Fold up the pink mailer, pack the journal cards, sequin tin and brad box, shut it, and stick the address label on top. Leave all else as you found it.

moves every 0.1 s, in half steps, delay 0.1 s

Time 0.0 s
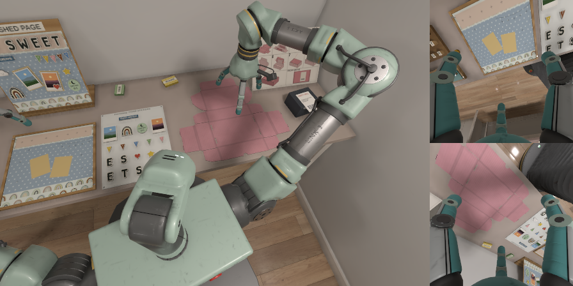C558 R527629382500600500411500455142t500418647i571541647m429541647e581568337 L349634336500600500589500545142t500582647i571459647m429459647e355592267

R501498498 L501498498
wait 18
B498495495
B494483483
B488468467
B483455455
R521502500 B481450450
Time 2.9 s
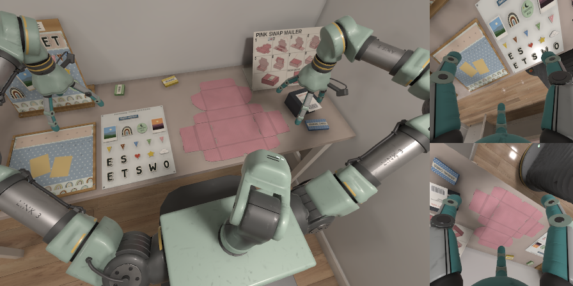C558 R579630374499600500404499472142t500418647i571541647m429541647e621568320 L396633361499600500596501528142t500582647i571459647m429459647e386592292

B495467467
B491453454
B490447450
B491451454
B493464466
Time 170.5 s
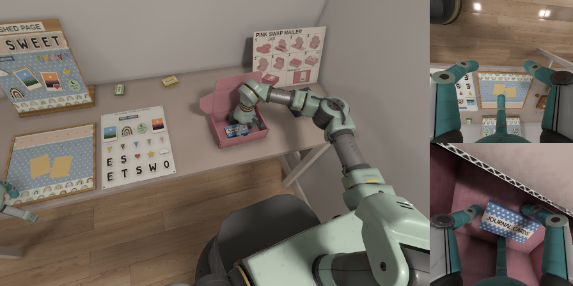C558 R540698394500600500403500475080t500452646i542524647m459524646e605631365 L379646282495600500436497423089t500553646i545474646m455474647e420610226

R504396498t500504500i496498500m503498500
R509360489500498500500t500510500i491495500m507496500
R521352476500492500500t500505500i496497500m504497500
R549374450500476500500t500505500i496497500m504497500
R576402426499460502500t500500501i499499500m501499500
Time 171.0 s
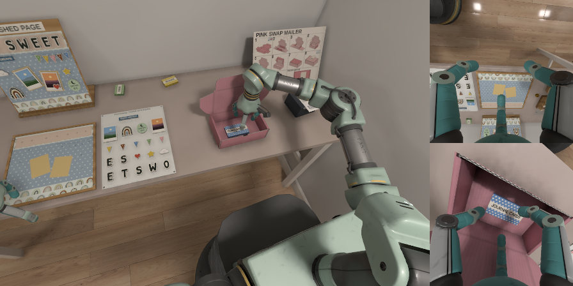C558 R542678393500600500404500473067t500459646i536521647m463521647e606620365 L379646282495600500436497423089t500553646i545474646m455474647e420610226

R598424403499448502500t500504500i494497499m505497499
R608434392497442500500t500502500i498499500m503498500
R608440389498442499500t500503499i496498499m504498499
R598446397498446499500t500501500i501500500m500500501
R574460421498460499500
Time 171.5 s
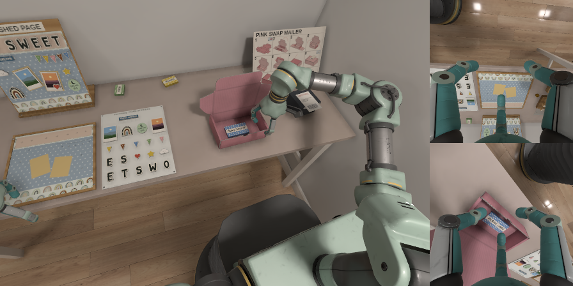C558 R560663374500600500419500442058t500462646i532518646m468519646e627609361 L379645282495600500436497423089t500553646i545474646m455474647e420610226

R548474452498474499500t500499501i501501501
R524488476
hold
hold
hold
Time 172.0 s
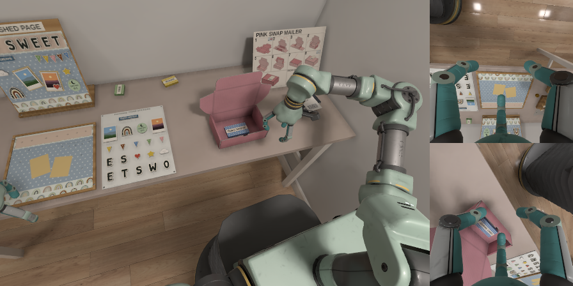C558 R568659366500600500428500430061t500462647i533519647m467519647e637606357 L379646282495600500436497423089t500553646i545474646m455474647e420610227

hold
hold
B500502496
B500505489
B499508480
B499512472
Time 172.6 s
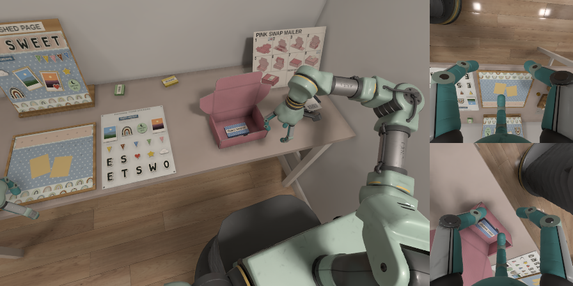C558 R569659366500600500427500432061t500462647i533519647m467519647e638606356 L379645285495600500434497425089t500553646i545474646m455474647e419610228

B498515465
B498519457
B498522450
B499525442
B499528436
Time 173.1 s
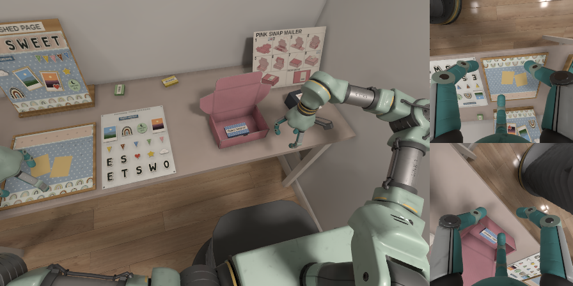C558 R579659359500600500418500443061t500462647i533519647m467519647e645606342 L378645307495600501424497435089t500553646i545474646m455474647e411610243

B499530431
B498532426
B498534421
B498536417
B499537414
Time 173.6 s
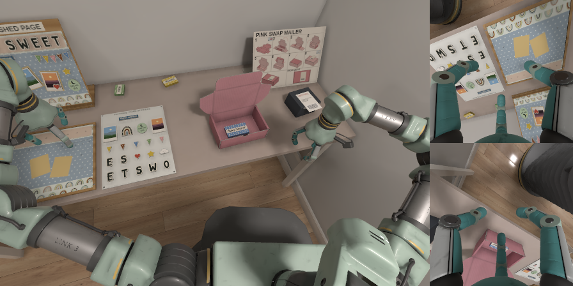C558 R592659346500600499406500465061t500462647i533519647m467519647e652606313 L385645346496600502410497456089t500553646i545474646m455474647e401610275

B499538412
B499539411
B498539410
B498539410
B499538411
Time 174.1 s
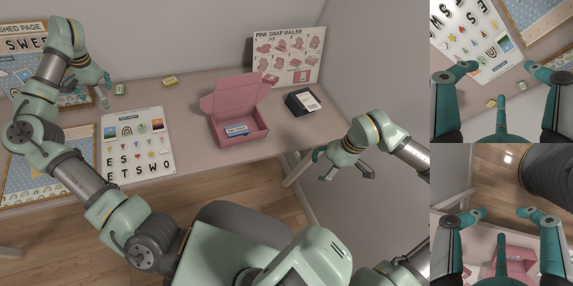C558 R604659326500600499400500496061t500462647i533519647m467519647e650606276 L407646389496600503401497486089t500553646i545474646m455474647e400609317

B499538413
B499537416
B498535419
B498533423
B498531427
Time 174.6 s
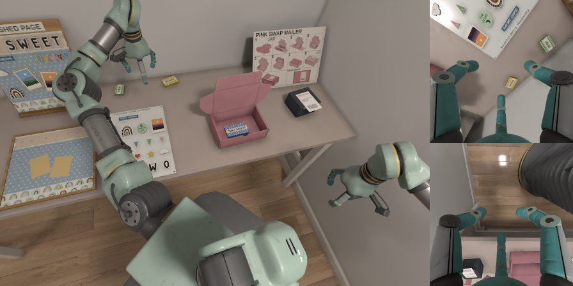C558 R608659304500600499403500525061t500462647i533519647m467519647e638606242 L439646422498600504401497516089t500553646i545474646m455474647e411609356

B499529433
B499527439
R501498498 B498524446
B498521452
B499517460
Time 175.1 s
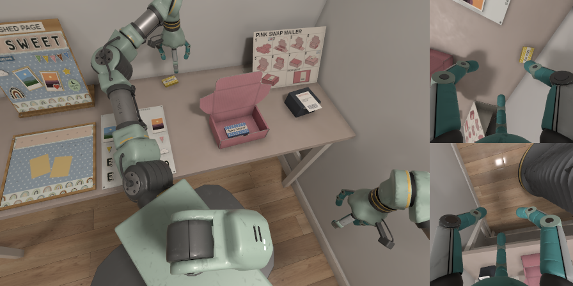C558 R608659287500600499411500546061t500462647i533519647m467519647e622606220 L468646440498600504407497537089t500553646i545474646m455474647e427609382

B499514467
B499510476
B499507484
B500503492
hold
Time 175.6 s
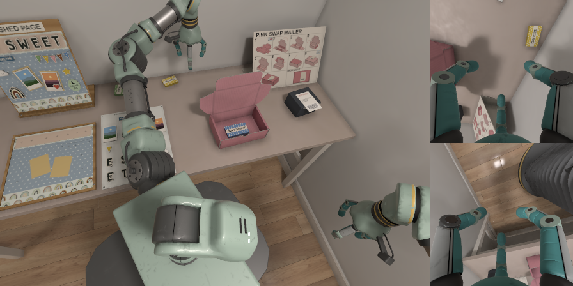C558 R606659280500600500416500554061t500462647i533519647m467519647e614606210 L481646445499600505411497545089t500553646i545474646m455474647e437609393

hold
hold
hold
hold
L470532516500498500500
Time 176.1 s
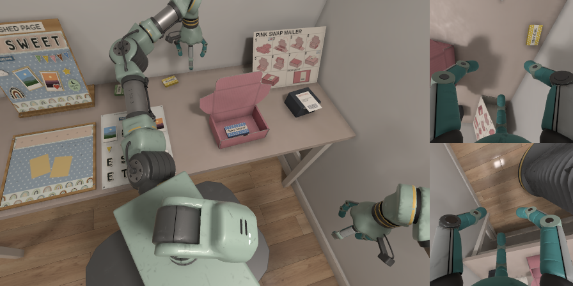C558 R606659280500600499416500554061t500462647i533519647m467519647e613606210 L482645445499600505411497545089t500553646i545474646m455474647e437610393

L441566534500496500500
L414598550500494500500
L405608557500494500500
L405612557500494500500
L409614558503494500500
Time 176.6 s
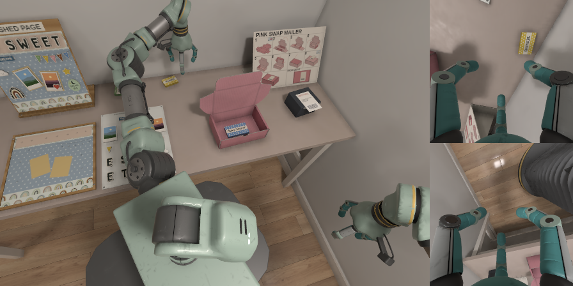C558 R606659280500600499416500554061t500462647i533519647m467519647e613606210 L469660453499600504410497543089t500553646i545474646m455474647e433617393

L420614555503494500500
L433608553
L453582539502496501500
L470550525
L486520509
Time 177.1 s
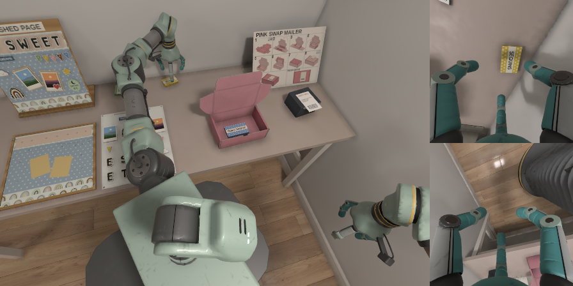C558 R606659280500600499416500554061t500462647i533519647m467519647e613606210 L456682464499600504408497540089t500553646i545474646m455474647e433624394

hold
hold
hold
hold
L496522505
L491548511
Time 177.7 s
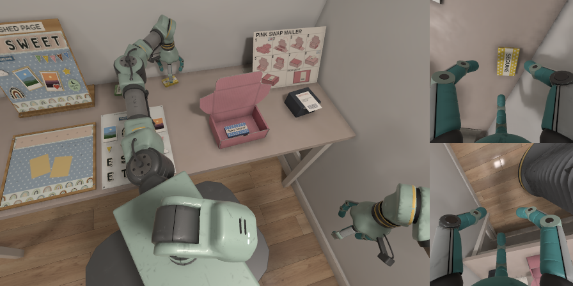C558 R606659280500600499416500554061t500462647i533519647m467519647e613606210 L454684465498600505408496539089t500553646i545474646m455474647e434625395

L488572514
L488576514
L491564508
L495544503
hold
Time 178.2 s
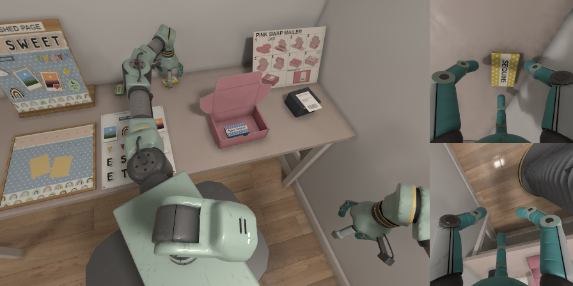C558 R606659280500600499416500554061t500462647i533519647m467519647e613606210 L453696468498600504408496540089t500553646i545474646m455474647e439630396

hold
hold
Lt500495501i496502501m504502500
Lt500487501i489506501m510506500
L500500497t500488500m510506500
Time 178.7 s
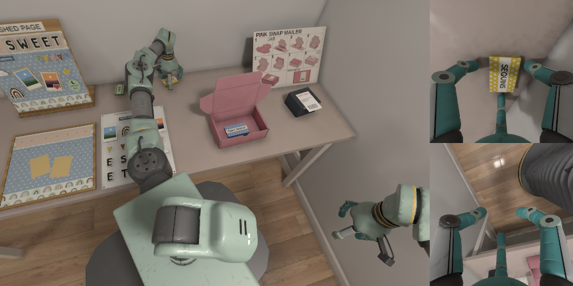C558 R606659280500600500416500554061t500462647i533519647m467519647e613606210 L452699468498600504408497540088t500552646i545474646m455474647e440631396

Lt500488500i490506500m510506500
Lt500488500i489506500m510506500
Lt500494500i489506500m509506500
Lt500495500i490506500m505503500
Lt500496499i497502499m503502499
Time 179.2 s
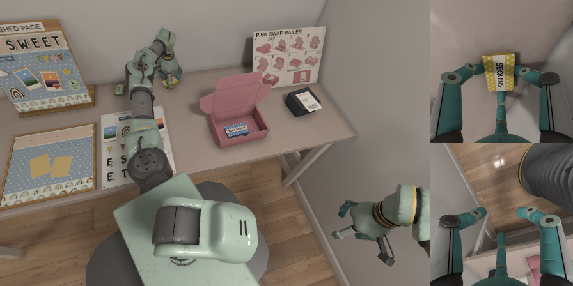C558 R606659280500600500416500554061t500462647i533519647m467519647e613606210 L453699468499600504408497540058t500534647i535480647m469482647e440631397

Lt500491497i494504498m507504497
Lt500488496i489507497m512507496
Lt500488496i488508497m512507496
Lm510507496
Lt500490497
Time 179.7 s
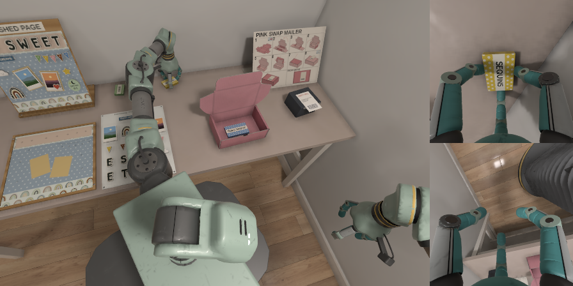C558 R606659280500600499416500554061t500462647i533519647m467519647e613606210 L453699468498600504408497540053t500532646i534480646m472483646e440631397

hold
hold
L503448484
L509402465503498500500
L518376436501492498500i488509497
L524382409501486498500
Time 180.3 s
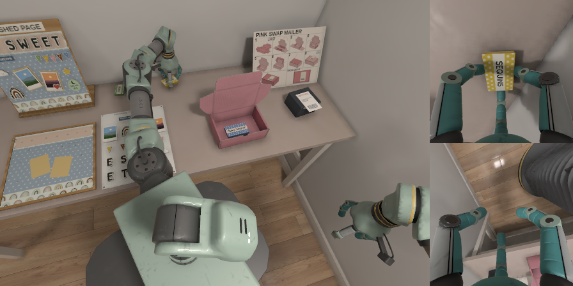C558 R607659280500600499416500554061t500462647i533519647m467519647e613606210 L453694467498600504408497539053t500532646i533480646m472483646e436629395

L533410383501478498500
L541434363501472498500
L544452353500468500500
L543462351498468499500
L535470379498474499500
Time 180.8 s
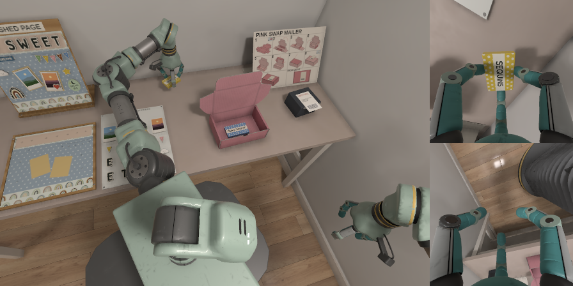C558 R606659280500600500416500554061t500462647i533519647m467519647e613606210 L459677448499600506404497528053t500532646i533480646m472483646e417630387

L523480416498482499500
L511488454
hold
hold
hold
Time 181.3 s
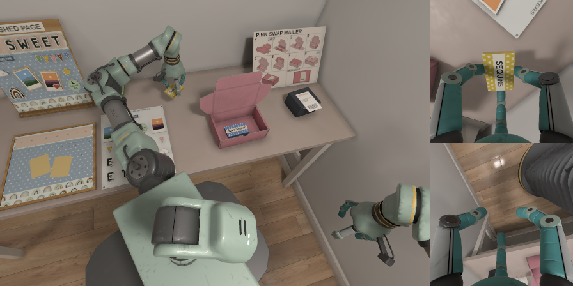C558 R606659280500600499416500554061t500462647i533519647m467519647e613606210 L464673429498600506401497514053t500532646i533480646m472483646e412633383

Li488510496m509507497
hold
L503496497
L507496498 B499500501
L516496500500502500500 B497501503
L526496501 B495502506
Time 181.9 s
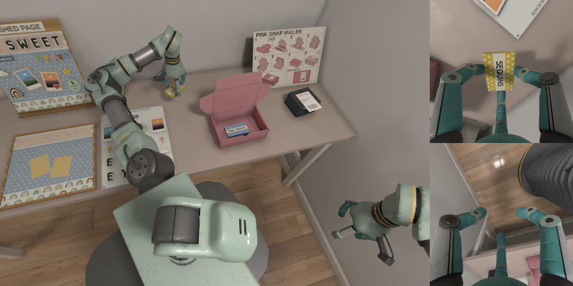C558 R606659280500600499416500554061t500462647i533519647m467519647e613606210 L465673429498600505401498514053t500532646i533481646m472484646e412633384

L536496502500504500500 B494503508
L544496504500504500500 B492504510
L557496505500506500500 B490505512
L566496507501506498500 B489505513
L574496506501508498500 B488506515
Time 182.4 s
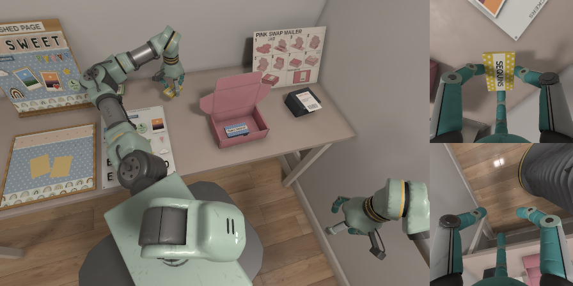C558 R601659283500600499414500551061t500462647i533519647m467519647e611606213 L463673429498600505401497513053t500532646i533481646m472484646e409630384

L584496507501508498500e563466531 B487506516
L590496510500508500500e569462534 B486507518
L593496509500508500500i488510496m508506498e576458535 B485506518
L597494511500510500500 B484507519
L601496509501510498500 B484507519
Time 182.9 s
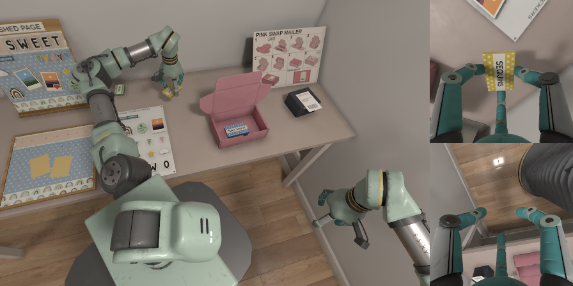C558 R592659289500600499411500546061t500462647i533519647m467519647e606606219 L462673429498600505401497513053t500532646i533481646m472484646e406623385

L601494509501510498500 B484508520
L601498509501510498500 B484507520
L600496510500510500500 B484507519
L598496509500510500500 B485507518
L594496508500510500500 B486507518
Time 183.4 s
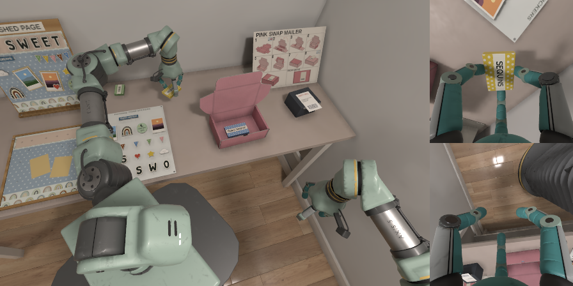C558 R581659294500600499408500540061t500462647i533519647m467519647e600606226 L462673429498600505401498513053t500532646i533481646m472484646e405618384

L588496508501508498500 B487506517
L580498509501508498500 B488505515
L574496506501506498500 B489505513
L565496504500506500500 B490504512
L555496503500506500500 B492504510
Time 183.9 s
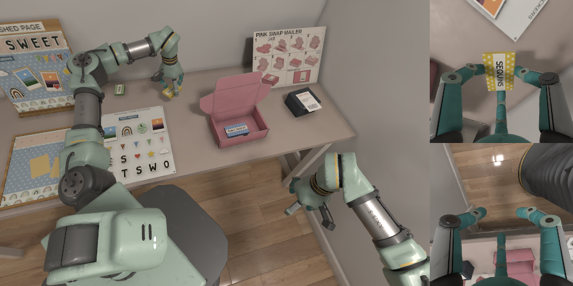C558 R573659298500600499406500535061t500462647i533519647m467519647e594606231 L462673429498600505401498513053t500532646i533481646m472484646e406616383

L544496504 B494503508
L536496502 B496502506
L523498501501502498500 B497501504
L513496498
hold
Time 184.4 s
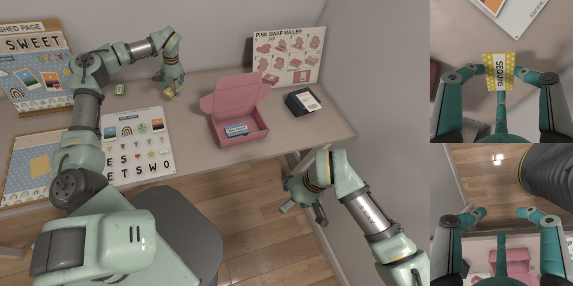C558 R569659300500600499405500533061t500462647i533519647m467519647e592606233 L464673429499600505401498513053t500532646i533481646m472484646e409616382

hold
Li488511496m507506498
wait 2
L505492443500508500500
L511488390500516500500
L515484343500524500500
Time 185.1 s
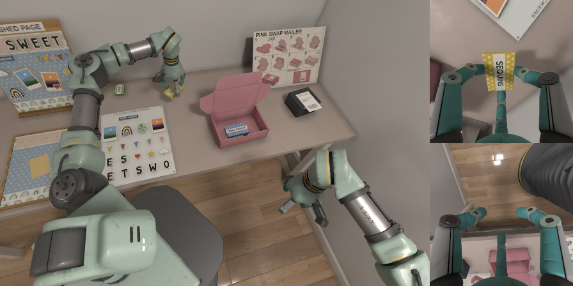C558 R569659299500600499406500533061t500462647i533519647m467519647e592606233 L464673426499600505401498515053t500532647i533481646m472484646e408616382

L517482326500526500500
L515482322499526502500
L520484323499526502500
L530484332497528503500
L550488349499530502500
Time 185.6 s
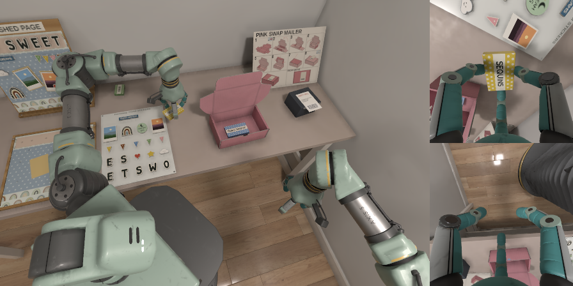C558 R568659299500600499406500533061t500462647i533519647m467519647e592606233 L467670396500600506405498530053t500532647i533481646m472484646e398615380

L584494395499530502500
L618504447499528502500e627484519
L646510498497524500500
L661514529497522500500
L663516545497522500500
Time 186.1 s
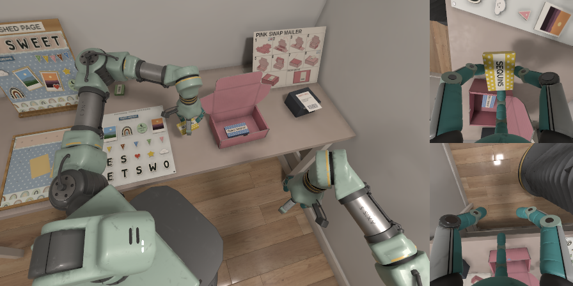C558 R569659299500600499406500533061t500462647i533519647m467519647e592606233 L487670378499600505413497549053t500532647i533481646m472484646e415612382

L663516550500522500500
L662516555500522500500
L662514555501522498500
L652514551501520498500
L639512548503518500500
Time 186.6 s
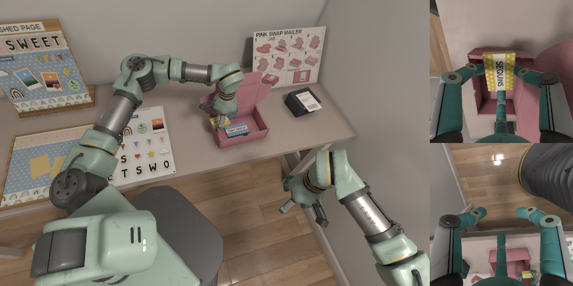C558 R569659299500600499406500533061t500462647i533519647m467519647e592606233 L520674388499600504421497562053t500532647i533481646m472484646e447613380

L606510537503514500500
L568504525
L533500513501506498500
hold
hold
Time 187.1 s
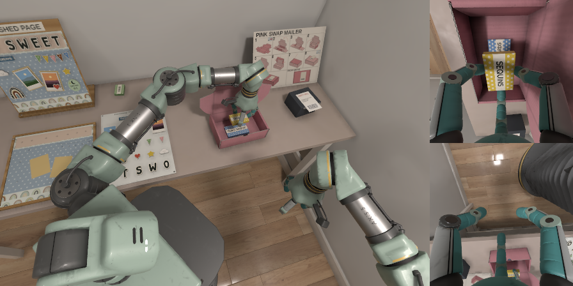C558 R569659299500600499406500533061t500462647i533519647m467519647e592606233 L538676394499600504426496567053t500532647i533481646m472484646e470616370

L497496500501500498500
hold
hold
hold
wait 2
L494498500
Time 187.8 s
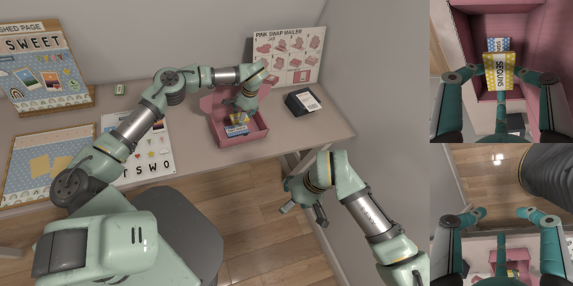C558 R569659299500600500406500533061t500462647i533519647m467519647e592606233 L538676394500600505427497568053t500532647i533481646m472484646e471616370

L492500501
hold
hold
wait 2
L496522499
L496546499
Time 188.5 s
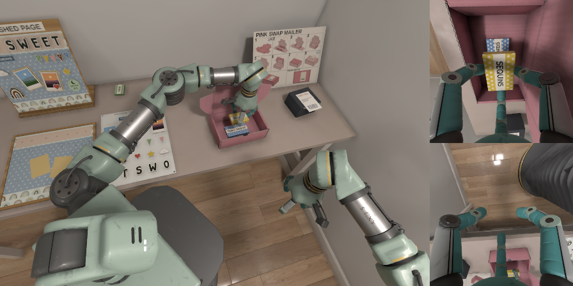C558 R569659299500600499406500533061t500462647i533519647m467519647e592606233 L538676395500600505427497568053t500532647i533481646m472484646e470616370

L496568499
L496574499
L497564497
L497550497
L497538497
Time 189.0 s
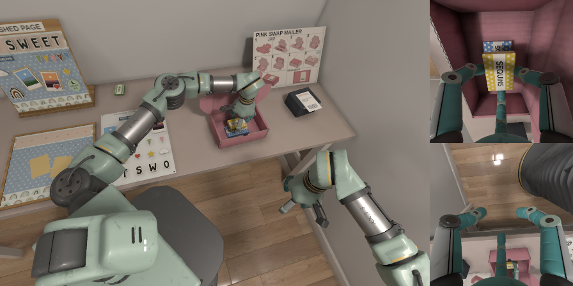C558 R569659299500600499406500533061t500462647i533519647m467519647e592606233 L537688395499600505427497568053t500532647i533481646m472484646e470623372

L497532497t500492498i491509497m505504498
L496522499t500497499i497503499m502501499
Lt500501500i501500500m499500500
Lt500502500i502499500m498499500
Lt500503500i503498500m497498500
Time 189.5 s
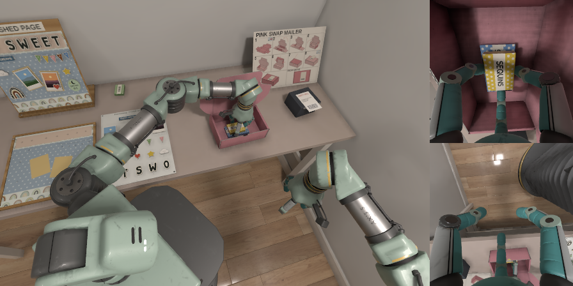C558 R569659299500600500406500533061t500462647i533519647m467519647e592606233 L537694395500600505427497568055t500533647i534480646m471483646e470627372

Lt500504500i503498500m496498500
Lt500509500i506496500m492496500
Li503498500
Li500500501m495497500
Li498501500
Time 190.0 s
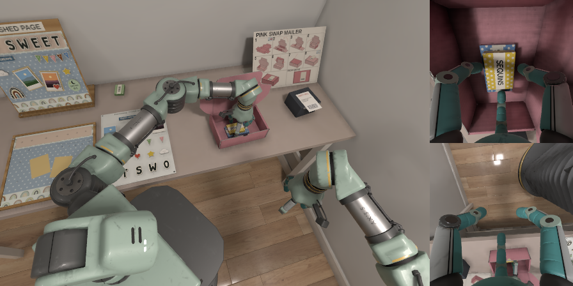C558 R569659299500600500406500533061t500462647i533519647m467519647e592606233 L537694395500600505427497568071t500542647i540477646m464480646e470627372

hold
hold
L499446492
L497396482
L478362467
L446370453
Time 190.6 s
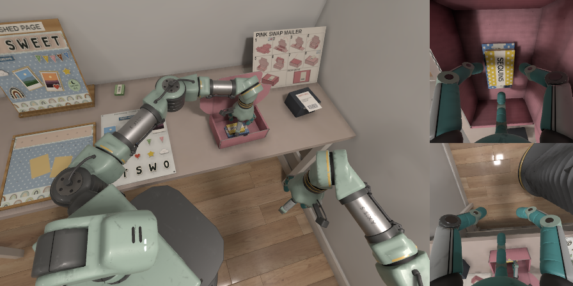C558 R569659299500600499406500533061t500462647i533519647m467519647e592606233 L538689394500600505427497568072t500544647i538478646m462478646e469623372

L408410441
L378448433
L359476427
L349490423
L345494422
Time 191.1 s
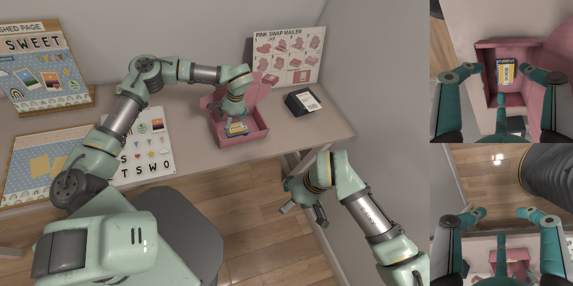C558 R569659299500600500406500533061t500462647i533519647m467519647e592606233 L521671383500600505427496568072t500544647i538478646m462478646e450611378

L343496424
L341496445499498502500
L337500474499496502500
L343502522499492502500
L350504562499488502500
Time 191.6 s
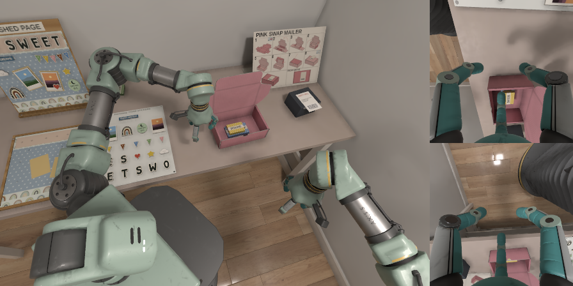C558 R569659299500600500406500533061t500462647i533519647m467519647e592606233 L491670371500600506426496567072t500544647i538478646m462478646e422611382

L359504591499486502500
L362506603499486502500
L367504607500486500500
L367504607500486500500
L368504605502486501500
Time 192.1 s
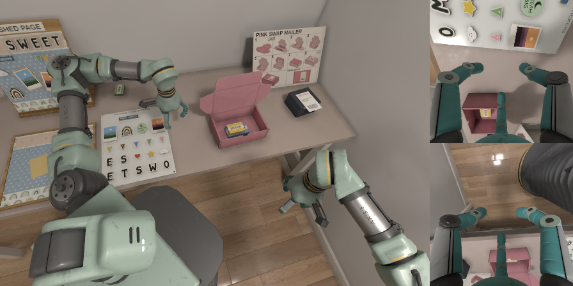C558 R569659299500600499406500533061t500462647i533519647m467519647e592606233 L465672385500600505421497562072t500544647i538478646m462478646e393616378

L368504605502486501500
L368504605502486501500e435516467
L368504608502486501500
L368504608502486501500
L367504607502486501500
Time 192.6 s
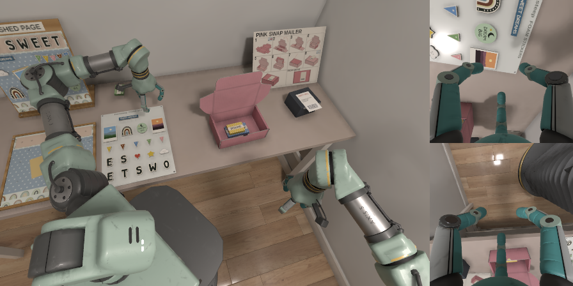C558 R568659299500600499406500533061t500462647i533519647m467519647e592606233 L437673409500600504415497553072t500544647i538478646m462478646e376620371

L368504605502486501500
L368504605502486501500
L370506606502486501500
L374512605502486501500t500502500i502499500m498499500
L387530595503486500500
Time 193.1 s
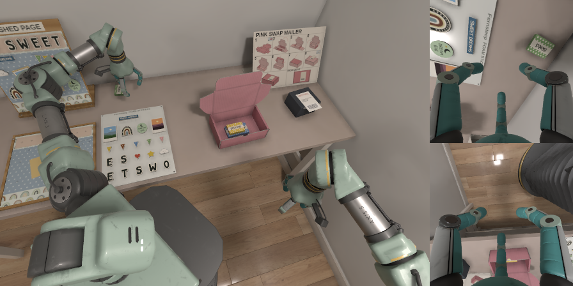C558 R568659299500600499406500533061t500462647i533519647m467519647e592606233 L410675430499600504410498544072t500544647i538478646m462478646e373622369

L406550580504486501500
L437548557
L463536534503494503500
hold
hold
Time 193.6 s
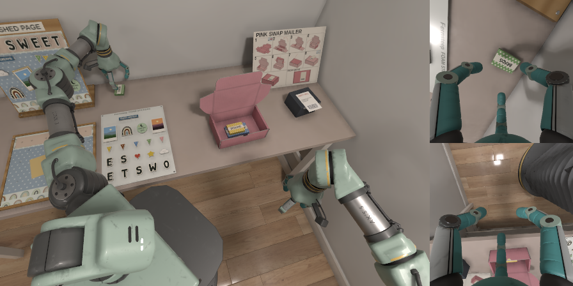C558 R568659300500600499406500533061t500462647i533519647m467519647e592606233 L393683446499600505407497537076t500546647i540477646m460477646e380624373

L501498498
hold
hold
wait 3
L502494494
L505494494
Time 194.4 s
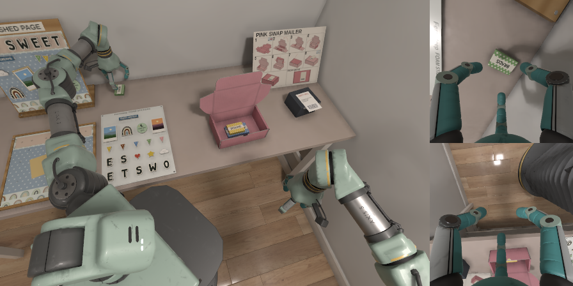C558 R568659299500600499406500533061t500462647i533519647m467519647e592606233 L392684447498600505407496537076t500546647i540477646m460477646e381624374

hold
hold
hold
L498502496
L493532496
L486566495
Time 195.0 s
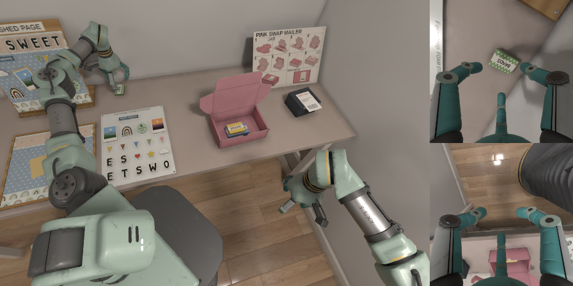C558 R568659299500600499406500533061t500462647i533519647m467519647e592606233 L393684446498600505407496537076t500546647i540477646m460477646e381624374

L486578495
L490570496
L497548497
L500532497
L500516497
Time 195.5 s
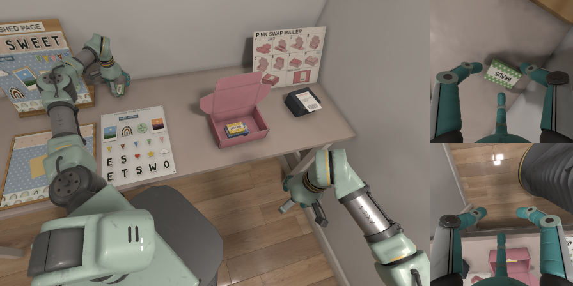C558 R568659300500600499406500533061t500462647i533519647m467519647e592606233 L391697446498600505407497537076t500546647i540477646m460477646e380629374

hold
hold
Lt500496500i497502500m504502500
Lt500488500i490506500m510506500
Lt500488500m510506500
